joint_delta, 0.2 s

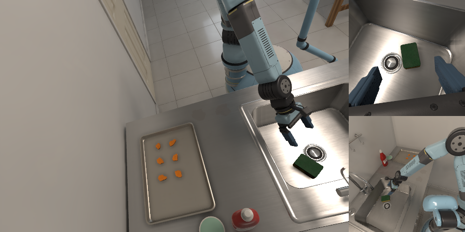R joints -51 28 40 120 45 9 98, 147 650 947, -33 54 -77, 85 52 0, 94. Camera 519 949 1703, 10 -58 -81, -96 17 -24

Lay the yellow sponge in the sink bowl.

R514456491511501542509500
